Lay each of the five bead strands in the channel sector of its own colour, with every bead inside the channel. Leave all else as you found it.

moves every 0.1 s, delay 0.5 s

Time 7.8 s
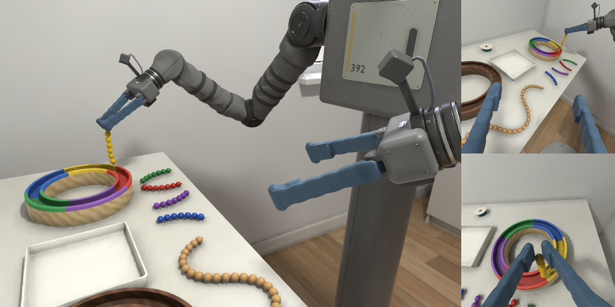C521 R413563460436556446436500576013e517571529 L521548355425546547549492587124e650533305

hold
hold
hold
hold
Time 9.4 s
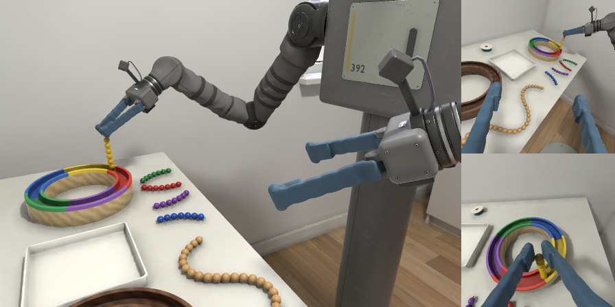C521 R411568461436555447436500577013e519573527 L521548355425546547549492587124e650533305

R473526495e491506477
R476528494500502501500
R479529493499502501500
R483527493500502501500
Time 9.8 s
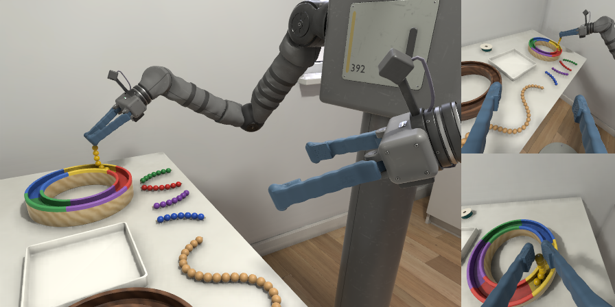C521 R401574462434554448439500579013e516573523 L521548355425546547549492587124e650533305

R487522494500502501500
R492514496
R496507498
hold
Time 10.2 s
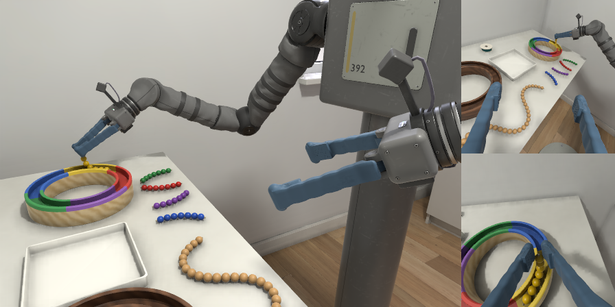C521 R392582461432553449440500580013e512575517 L521548355425546547549492587124e650533305

hold
hold
R500500500500500500521
hold
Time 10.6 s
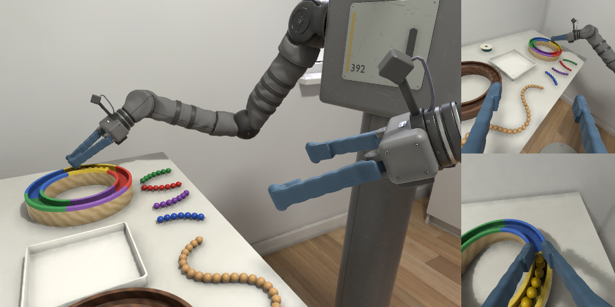C521 R388589459431553451442500581013e511576512 L521548355425546547549492587124e650533305

hold
hold
hold
hold
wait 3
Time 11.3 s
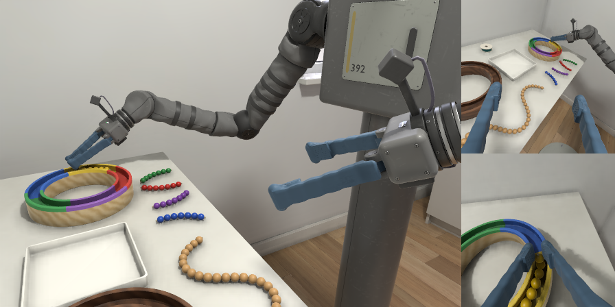C521 R388589459431553451442499581015e511576511 L521548355425546547549492587124e650533305

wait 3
R508494500500499499500
R517489500500497499500
R533484501501495499500
R546485501501494499500e526503525
R558489501501493499500e535505527
R564495501501492498500e542505527
R567502501501491498500e546504527
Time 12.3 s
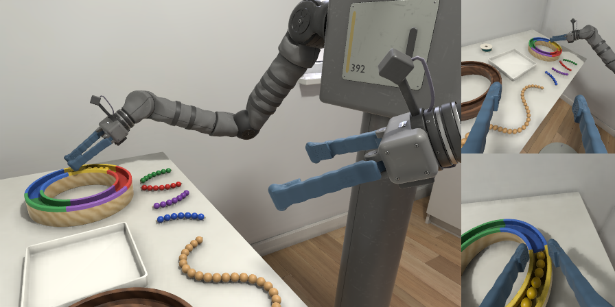C521 R388589459431553451442500581034e511576511 L521548355425546547549492587124e650533305

R567509501501490498500e549503526
R563516501501489498500e548502522
R556523500501489498500e545500519
R543525500500490498500e535499514
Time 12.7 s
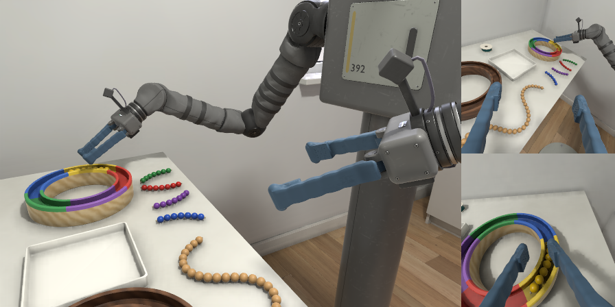C521 R401584459434554448437499578034e518577519 L521548355425546547549492587124e650533305

R530524500500492499500e524499510
R516516500500494499500e513499505
R507509500e505499503
hold
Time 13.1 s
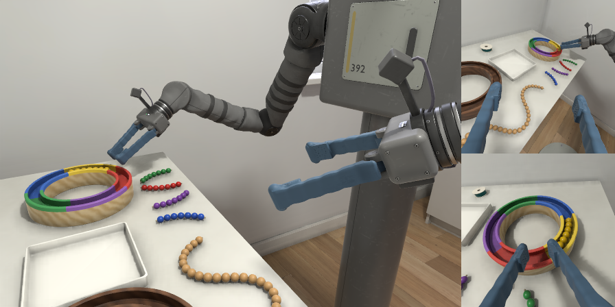C521 R422586460440556442430499572034e533578527 L521548355425546547549492587124e650533305

hold
hold
R500507501
R500513501
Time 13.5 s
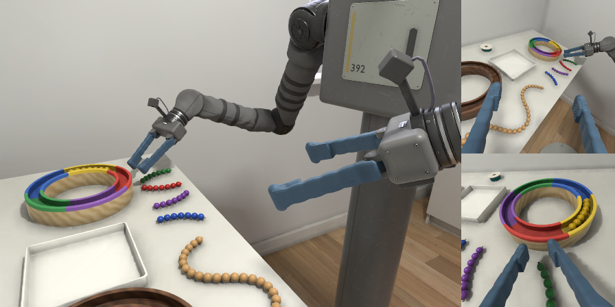C521 R433593460447557437424500565034e543578530 L521548355425546547549492587124e650533305

R501519501
R500519501
R500516500
R500512500
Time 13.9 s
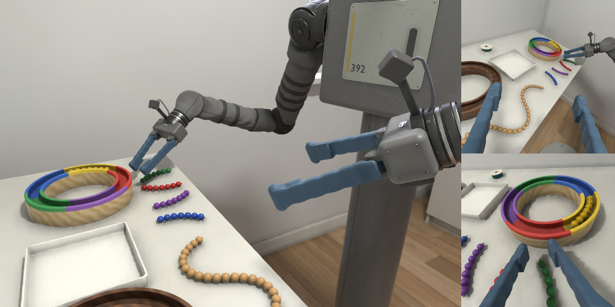C521 R434595460448557437423500563034e543578531 L521548355425546547549492587124e650533305

hold
hold
hold
R500500500500500500477
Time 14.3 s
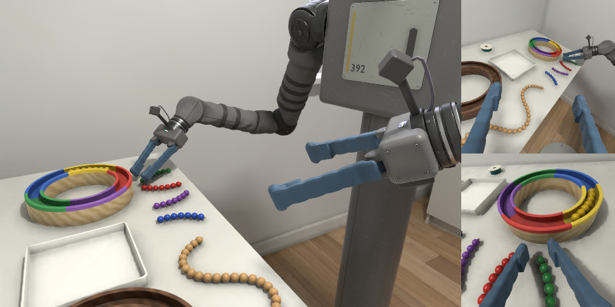C521 R434600460448557437423500563034e545579530 L521548355425546547549492587124e650533305

hold
R500500500
hold
hold
R500500500500500500496
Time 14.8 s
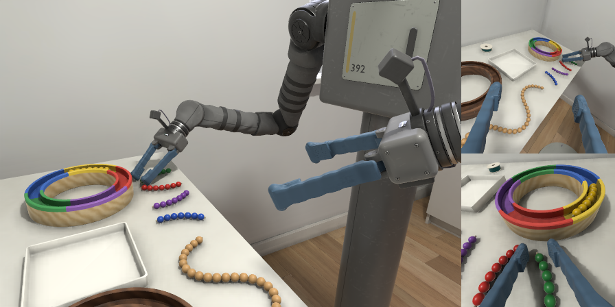C521 R434602460448557437423500563034e545579529 L521548355425546547549492587124e650533305

hold
hold
R502490500
R503480499
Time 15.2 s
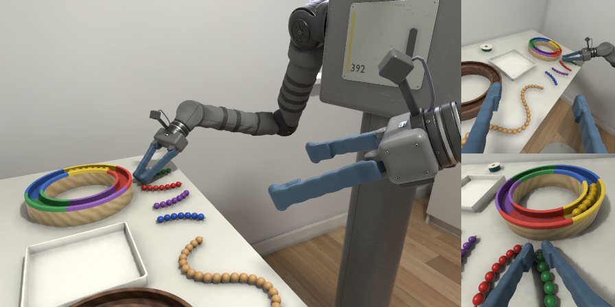C521 R434602460448557437423500563014e545579529 L521548355425546547549492587124e650533305

R505468498
R505463496e493495508
R506459495499499501500e491494507
R505458494
R504458493
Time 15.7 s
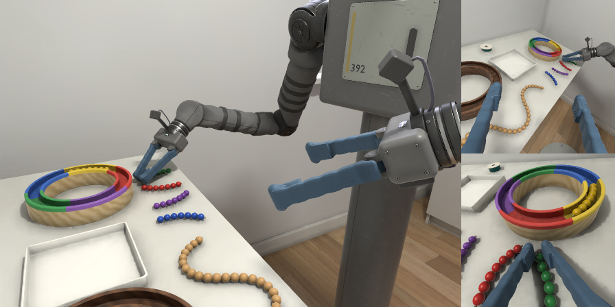C521 R434602460448557437423500563013e545579529 L521548355425546547549492587124e650533305

R502458491499499501500
R499455486499498501500
R495453480498498501500
R487454469498498501500e454491493
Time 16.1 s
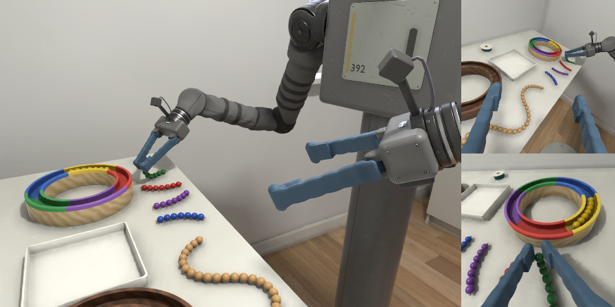C521 R436591459448557437423500564013e543577532 L521548355425546547549492587124e650533305

R479459458498498501500e445492483
R469470450498497501500e441494473
R463481446498497501500e443494466
R459490444498497502500e449496459
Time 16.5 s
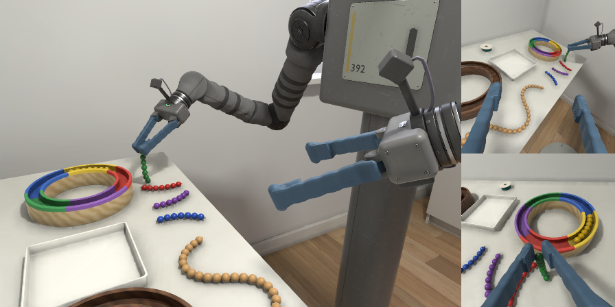C521 R437577457448556436422500563013e538575535 L521548355425546547549492587124e650533305

R458497443e454497455
R459501444e460497453
R461503448499499501500e465497453
R465503454499499501500
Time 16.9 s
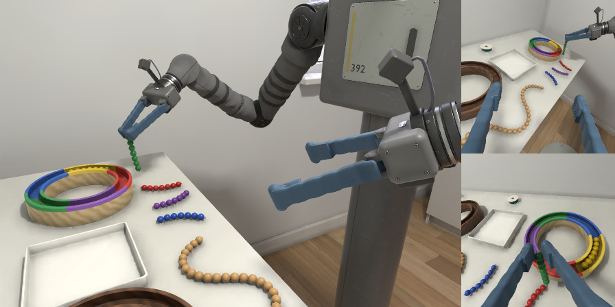C521 R431564445449554433421500561013e522572531 L521548355425546547549492587124e650533305

R471503461499499501500
R478503470499499501500
R484503478e488495484
R490502487
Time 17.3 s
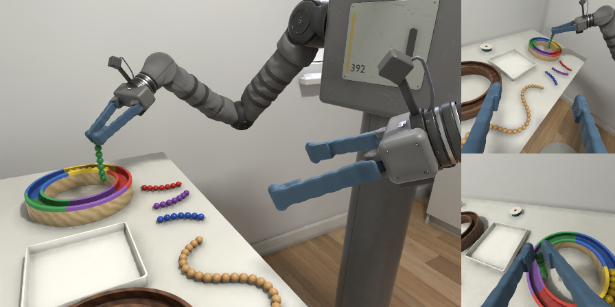C521 R418561427450553431419500559013e506570517 L521548355425546547549492587124e650533305

hold
hold
hold
hold
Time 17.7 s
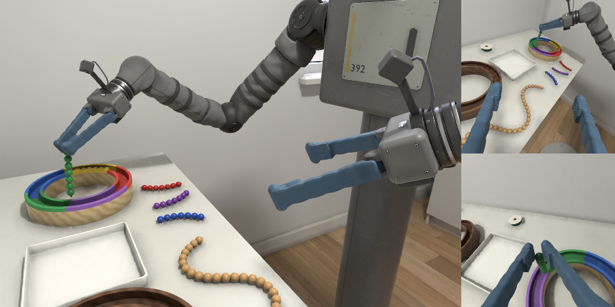C521 R408562413451552430418500557013e497569505 L521548355425546547549492587124e650533305

hold
hold
hold
hold
